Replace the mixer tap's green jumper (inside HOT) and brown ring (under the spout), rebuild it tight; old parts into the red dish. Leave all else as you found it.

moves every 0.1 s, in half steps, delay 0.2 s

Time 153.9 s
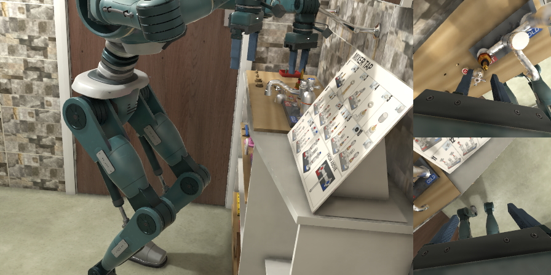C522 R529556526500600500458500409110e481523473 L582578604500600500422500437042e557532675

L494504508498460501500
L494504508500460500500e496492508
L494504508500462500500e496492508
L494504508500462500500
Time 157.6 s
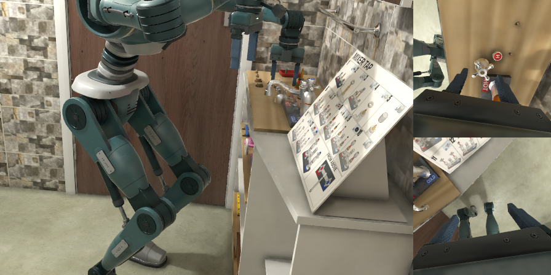C522 R529556526500600500458500409110e481523473 L574592615500600500597500477063e550537686

L500552500
L500538500
L500520500499500498500
hold
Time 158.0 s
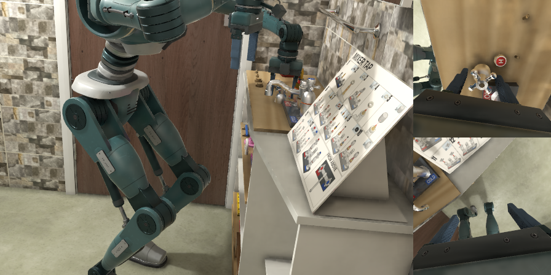C522 R529556526500600500458500409110e481523473 L574603615500600500596500474063e550541686

hold
L500500500500500500467
L500500500
hold
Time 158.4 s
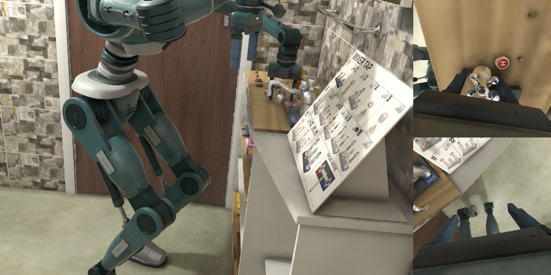C522 R529556526500600500458500409110e481523473 L574606615500600499596500474061e549542686

hold
hold
hold
hold
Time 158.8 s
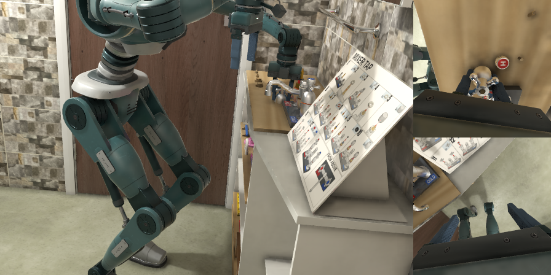C522 R529556526500600500458500409110e481523473 L574606615500600499596500474040e549542686

hold
L500476500500508500500
L500450500500516500500e503476503
L502422499500520500500
L502406496500524500500
L505398490500526500500
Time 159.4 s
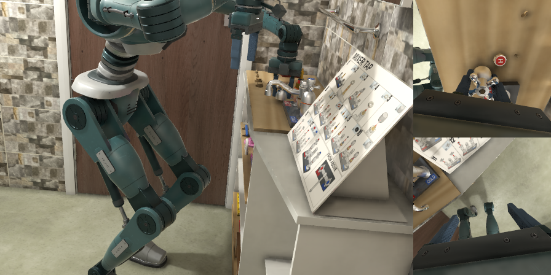C522 R529556526500600500458500409110e481523473 L574601615500600499595500468040e550540686

L510400484501524502500
L518406475501524502500
L523414465500524500500
L531436456500524500500e530474451
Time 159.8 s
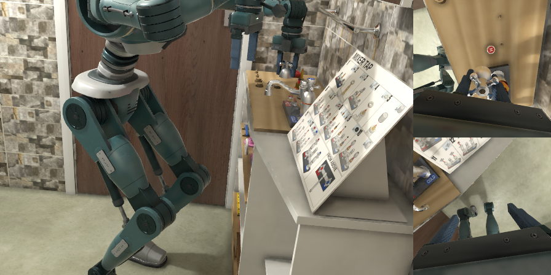C522 R529556526500600500458500409110e481523473 L576580613500600499588500452040e552533685

L534466450500524500500
L531504453500524500500
L525532461499524498500
L515548477499518498500
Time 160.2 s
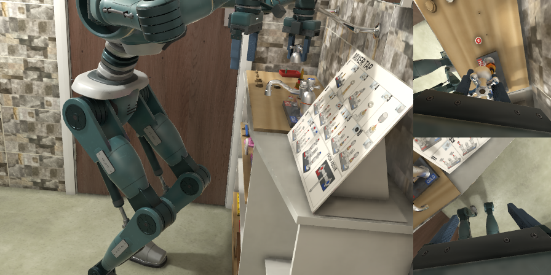C522 R529556526500600500458500409110e481523473 L582567604500600500577500437040e558528674

L508546491500512500500
L503526497
L500508500
hold
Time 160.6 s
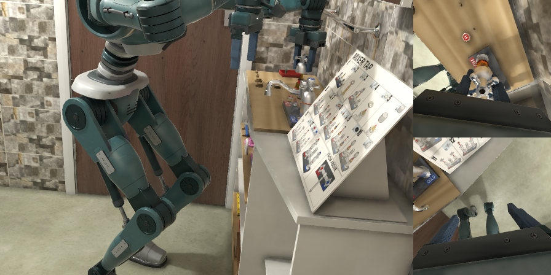C522 R529556526500600500458500409110e481523473 L585575599499600499568500427040e560532669

hold
L500500500
L500504500
L501508502502502499500
L500510503
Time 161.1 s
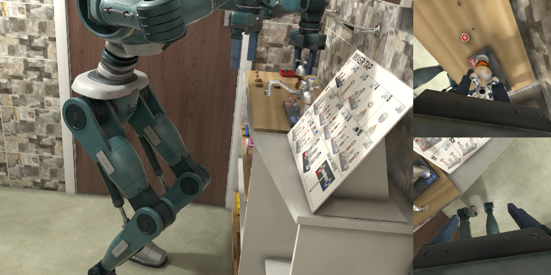C522 R529556526500600500458500409110e481523473 L585576599500600499568500426040e560532669

L498510501
L500510500
L500510500
L500510500
